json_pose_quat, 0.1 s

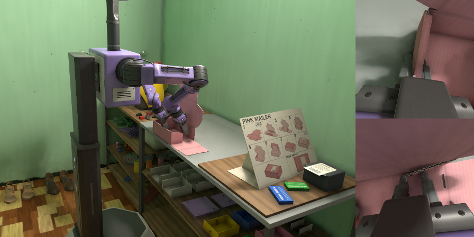R 459 -29 43, 46 1 -89, 2 -100 0, 28. L 411 135 22, 42 1 -91, 3 -100 0, 13. Base. Camera -386 -1506 649, 45 84 -30, 89 -46 4
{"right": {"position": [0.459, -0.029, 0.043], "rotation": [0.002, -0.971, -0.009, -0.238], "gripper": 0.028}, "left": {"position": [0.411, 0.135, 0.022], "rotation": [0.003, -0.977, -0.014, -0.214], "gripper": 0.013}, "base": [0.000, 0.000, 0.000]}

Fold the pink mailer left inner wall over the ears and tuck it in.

{"right": {"position": [0.453, -0.034, 0.046], "rotation": [0.002, -0.971, -0.009, -0.239]}, "left": {"position": [0.412, 0.134, 0.021], "rotation": [0.000, -0.975, -0.010, -0.223], "gripper": 0.006}}
